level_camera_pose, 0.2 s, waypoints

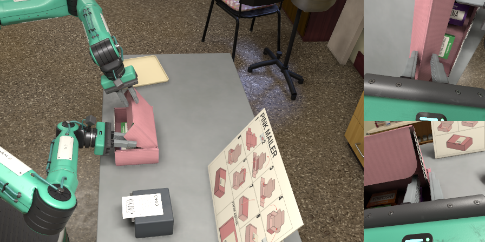R -115 946 970, 98 18 12, 12 1 -99, 19. L -129 874 1090, 35 93 4, -93 36 -12, 25. Base. Camera 1847, 3 66 75, 100 -5 0
R471736493598518512512501401019 L468718523535593504407536488025 B500500500

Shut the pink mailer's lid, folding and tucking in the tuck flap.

R467736492598518512512501401019 L468719523535594504407535488025
